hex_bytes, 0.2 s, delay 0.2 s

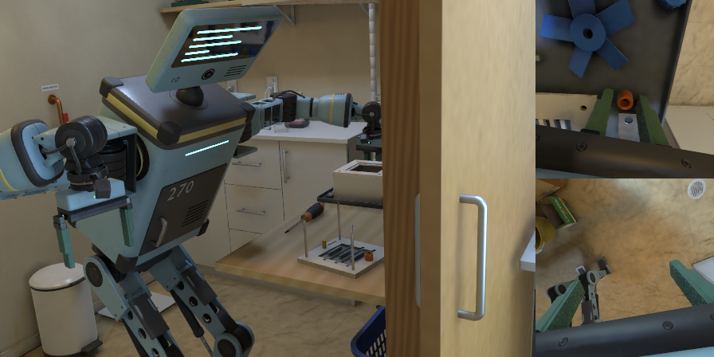R -333 370 973, 0 100 0, -70 0 -71, 110. L 336 519 1960, -1 100 0, -73 -1 68, 31. Base. Camera 542, -2 26 97, 100 7 0

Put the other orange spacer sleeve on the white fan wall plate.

8008008008008008000007FC802800800800800FFF800800800
